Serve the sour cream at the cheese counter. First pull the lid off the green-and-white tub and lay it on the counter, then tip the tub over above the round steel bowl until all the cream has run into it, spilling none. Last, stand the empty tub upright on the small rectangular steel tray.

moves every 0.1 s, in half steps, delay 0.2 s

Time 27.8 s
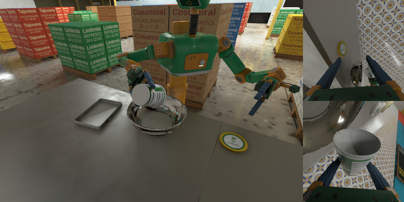C533 R493567359530511405560421510076e459568464 L599588370431527433480404481080e632592456

R468524487525516457500e498498486
R470520491527516457500e498498486
R474516493527514455500e498498486
R478512497525514455500
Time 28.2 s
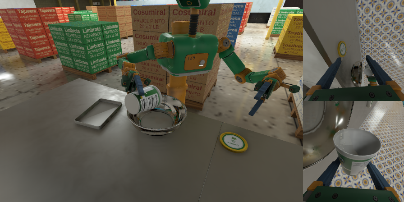C533 R487573355525519405532406490076e458568461 L599588369431527433480404481080e632592456

R480508499525516455500
R482506500525516455500
R486506502525514455500
R490504508525514457500
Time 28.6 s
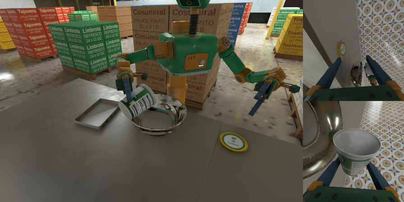C533 R481576354523530407496405469076e458567458 L599588369431527433480404481080e632592456

R488502514525516457500
R477502529523518455500e502508512
R461502545523518455500e507518524
R448502561525518455500e509518532
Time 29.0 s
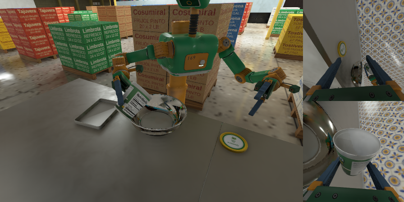C533 R478577355525539412461420453076e457566457 L598588369431527433480404481080e632592456

R438506570525518455500e511514534
R428516574523520457500e513514536
R422526574521522457500 L502500502
R414540574521524459500
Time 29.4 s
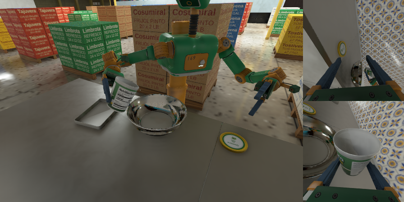C533 R467578367529546416431449449076e459570464 L598588370431527433480404481080e632592456

R408552575521524461500
R408560573519524465500
R416566564517524472500
R445570544512516484500
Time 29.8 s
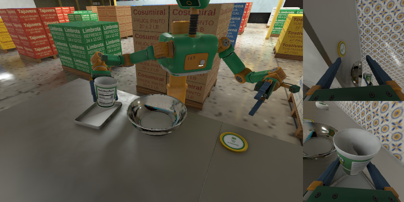C533 R449586383531548418412482456076e462571470 L599588370431527433480404481080e632592456

R477570521506508494500
R492556508
R498536504e504516490
R500518504
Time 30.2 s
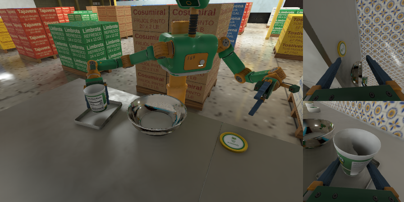C533 R437601392530549418406500466076e462573468 L598588370431527433480404481080e632592456

hold
hold
R502498502
hold
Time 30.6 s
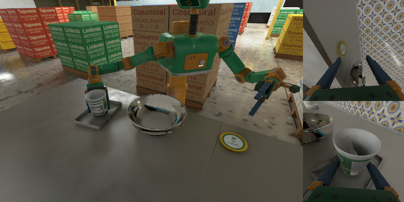C533 R436606392529550418406500466076e463575467 L599588369431527433480404481080e632592456

hold
hold
hold
hold
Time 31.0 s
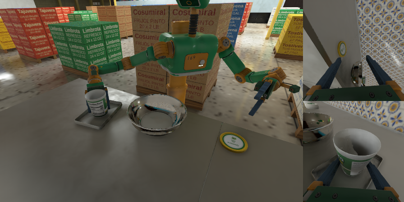C533 R436606392529550418406500466076e463575467 L599588369431527433480404481080e632592456

hold
hold
hold
hold
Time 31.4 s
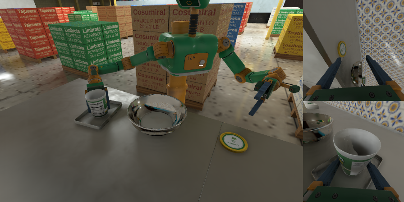C533 R436606392529550418406500466076e463575467 L599588369431527433480404481080e632592456

hold
hold
hold
R502502502
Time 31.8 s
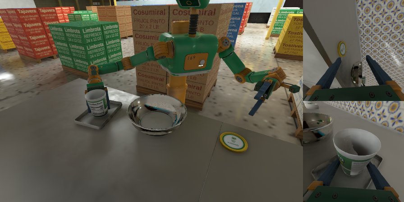C533 R436606392529550418406500466076e463575467 L599588369431527433480404481080e632592456

R502504502500500500510
hold
R500502506
R496492516
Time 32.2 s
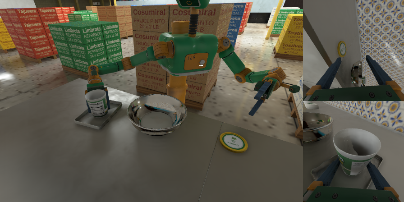C533 R436606392529549418406500466076e463575467 L599588370431527433480404481080e632592456

R493482528
R489476536
R489474538
R487466540
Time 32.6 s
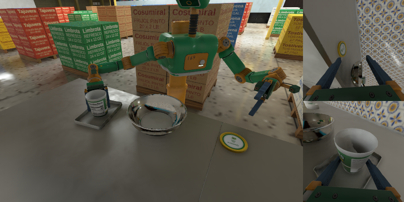C533 R435605395529550418406500466080e463574469 L598588369431527433480404481080e632592456

R485456544
R483444552
R482436559
R482436559
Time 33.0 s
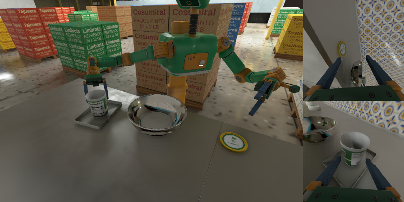C533 R432597404529550418406500466080e462570472 L599588369431527433480404481080e632592456

R483440552
R487452540
R493466526500500498500
R498482514
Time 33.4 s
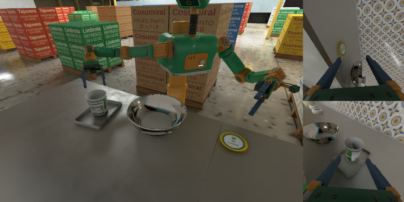C533 R427584417529550419406499466080e460560473 L599588370431527433480404481080e632592456

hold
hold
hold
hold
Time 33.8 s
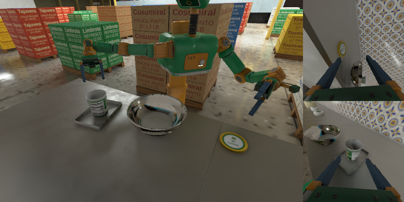C533 R426579421529550419406500466080e459556471 L599588370431527433480404481080e632592456

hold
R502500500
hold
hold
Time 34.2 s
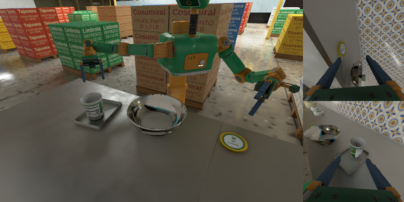C533 R426579421530550419406500466080e459556471 L599588370431527433480404481080e632592456

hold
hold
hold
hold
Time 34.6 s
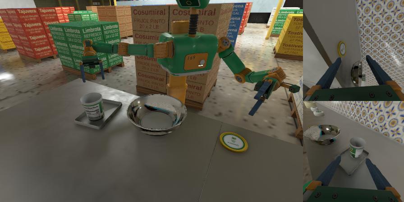C533 R426579420530550419406500466080e459556471 L599588370431527433480404481080e632592456

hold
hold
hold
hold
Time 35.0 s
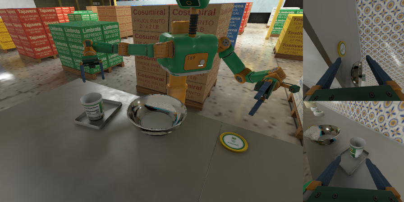C533 R426579420530550419406500466080e459556471 L599588370431527433480404481080e632592456

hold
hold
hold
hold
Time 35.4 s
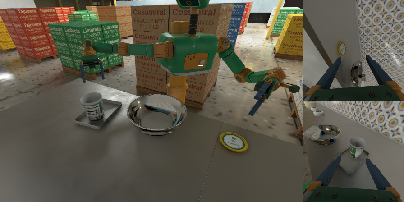C533 R426579420529550419406500466080e459556471 L599588370431527433480404481080e632592456

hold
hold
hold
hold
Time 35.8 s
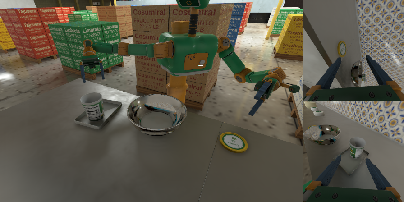C533 R426579420530550419406500466080e459556471 L599588370431527433480404481080e632592456

hold
hold
hold
hold
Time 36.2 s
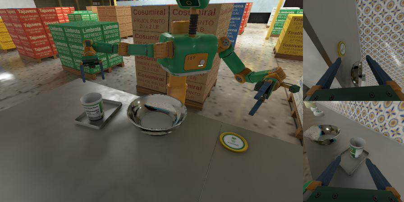C533 R426579420530550419406500466080e459556471 L599588370431527433480404481080e632592456

done
